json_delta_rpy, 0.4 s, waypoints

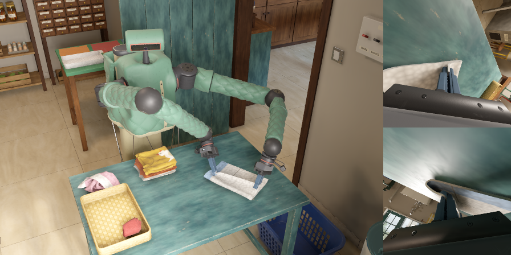R 631 110 32, 77 -15 -62, -28 79 -55, 3. L 845 219 35, 18 -51 -84, 28 -79 54, 3. Base. Camera 1937 -736 1282, -74 40 -54, 48 87 -1

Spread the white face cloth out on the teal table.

{"right": {"position": {"x": 1.1, "y": -3.8, "z": -0.5}, "rotation": {"roll": 0.4, "pitch": 0.7, "yaw": 0.0}, "grip": 0.16}, "left": {"position": {"x": 0.1, "y": 0.3, "z": 0.1}, "rotation": {"roll": 0.6, "pitch": -0.1, "yaw": 0.0}, "grip": 0.16}, "base": {"forward": -0.1, "left": 0.1, "turn_left": 0.0}}
